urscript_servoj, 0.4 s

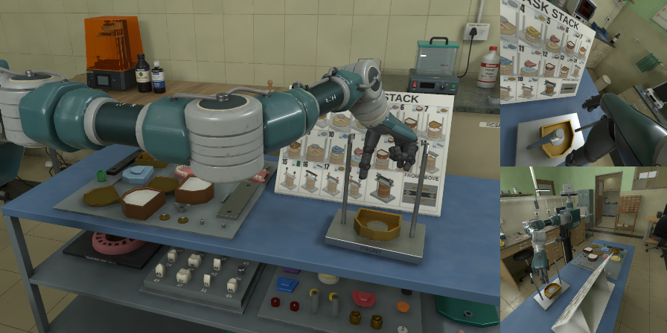R joints 86 101 -84 80 72 -59 31, 389 -710 1026, 0 0 -100, 67 -74 0, 90, tips 15 -5 124, 24 99 125, 7 100 125, -10 40 66, -22 39 60. Torso joints 707. Base. Camera -450 -696 1397, 86 29 -41, 31 -95 -2
servoj([1.4985, 1.7606, -1.4693, 1.3893, 1.2571, -1.0284, 0.5482])
rq_move(16)
set_thumb([0.015, -0.005, 0.124])
set_index([0.024, 0.099, 0.125])
set_middle([0.007, 0.100, 0.125])
set_ring([-0.010, 0.040, 0.066])
set_little([-0.022, 0.039, 0.060])
set_torso([0.707])
set_base([0.000, 0.000, 0.0000])

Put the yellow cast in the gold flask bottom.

servoj([1.6603, 1.6850, -1.2941, 1.3687, 1.1712, -1.3616, 0.4918])
set_thumb([0.015, -0.006, 0.124])
set_index([0.024, 0.100, 0.125])
set_middle([0.007, 0.099, 0.125])
set_little([-0.021, 0.039, 0.059])
set_base([0.000, 0.000, -0.0002])
